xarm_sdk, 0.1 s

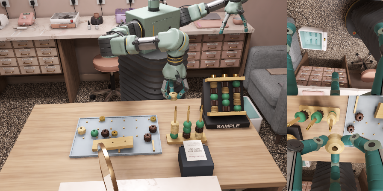R 538 -330 246, 0 0 -100, -89 -46 0, 27, tips 0 -22 145, 18 10 145, -18 11 145. L 351 286 339, 0 0 -100, 0 -100 0, 142, tips 0 82 147, 71 -41 147, -71 -41 147. Base. Camera 1208 -1007 859, -66 52 -54, 62 78 -2
right.set_servo_cartesian([537.6, -330.1, 246.4, 179.9, 0.0, -62.6])
right.set_gripper_position(162)
right.move_thumb(0.0, -22.3, 144.7)
right.move_index(18.4, 10.4, 144.7)
right.move_middle(-18.2, 10.8, 144.5)
left.set_servo_cartesian([351.1, 285.7, 339.4, 180.0, 0.1, 0.0])
left.set_gripper_position(850)
left.move_thumb(0.0, 82.0, 146.6)
left.move_index(71.1, -41.0, 146.5)
left.move_middle(-71.1, -41.0, 146.5)
base.move(0.0, 0.0, 0.0)

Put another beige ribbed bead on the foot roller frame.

right.set_servo_cartesian([569.3, -287.5, 247.0, 179.8, 0.0, -65.6])
right.set_gripper_position(74)
right.move_thumb(0.0, 3.0, 130.6)
right.move_index(-12.5, -6.8, 121.7)
right.move_middle(13.3, -7.8, 121.5)
left.set_servo_cartesian([351.1, 285.7, 339.4, 179.9, 0.1, 0.0])
